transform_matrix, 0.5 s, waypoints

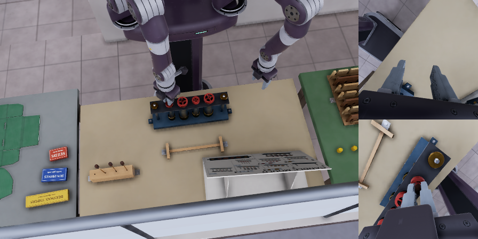R 307 -85 985, 1 -2 -100, -71 -70 1, 13. L 248 315 930, 0 0 -100, 86 51 0, 50. Base. Camera 921 -52 2162, -41 0 -91, 12 99 -5
right matrix: 0.704 -0.710 0.007 0.307 -0.710 -0.704 -0.015 -0.085 0.016 0.006 -1.000 0.985; gripper: 0.013
left matrix: -0.506 0.863 -0.003 0.248 0.863 0.506 -0.001 0.315 0.001 -0.003 -1.000 0.930; gripper: 0.050
base: 0.000 0.000 0.000

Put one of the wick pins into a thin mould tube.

right matrix: 0.704 -0.711 0.003 0.306 -0.710 -0.704 -0.020 -0.086 0.017 0.011 -1.000 0.983; gripper: 0.023
left matrix: -0.506 0.863 -0.003 0.248 0.863 0.506 -0.001 0.315 0.001 -0.004 -1.000 0.930
